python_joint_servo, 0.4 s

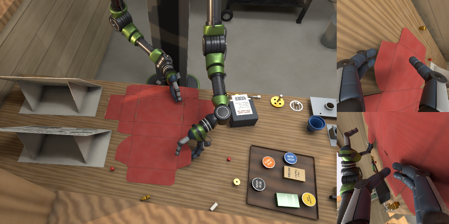R joints -52 -13 90 -131 -37 -49, 463 92 30, 81 36 -47, -43 -19 -88, 4, tips 0 -14 145, 12 7 145, -12 8 145. L joints 7 29 53 83 -62 64, 767 144 49, 57 -41 -71, 18 -79 59, 72, tips 0 45 145, 12 -44 146, -12 -44 146. Torso joints 678. Base. Camera 1144 141 1057, -50 -8 -86, -8 100 -4
right.servo_j([-0.906, -0.225, 1.572, -2.286, -0.648, -0.853])
right.gripper.move(0.004)
right.move_thumb(0.000, -0.014, 0.145)
right.move_index(0.012, 0.007, 0.145)
right.move_middle(-0.012, 0.008, 0.145)
left.servo_j([0.127, 0.512, 0.921, 1.453, -1.090, 1.112])
left.gripper.move(0.072)
left.move_thumb(0.000, 0.045, 0.145)
left.move_index(0.012, -0.044, 0.146)
left.move_middle(-0.012, -0.044, 0.146)
torso.move(0.678)
base.move(0.000, 0.000, 0.000)

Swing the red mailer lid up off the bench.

right.servo_j([-0.903, -0.218, 1.546, -2.304, -0.657, -0.830])
right.gripper.move(0.014)
right.move_thumb(0.000, -0.014, 0.146)
right.move_index(0.012, 0.017, 0.148)
right.move_middle(-0.012, 0.017, 0.148)
left.servo_j([0.127, 0.516, 0.913, 1.455, -1.089, 1.109])
left.gripper.move(0.073)
left.move_index(0.012, -0.045, 0.146)
left.move_middle(-0.012, -0.043, 0.147)
base.move(0.000, 0.000, 0.001)
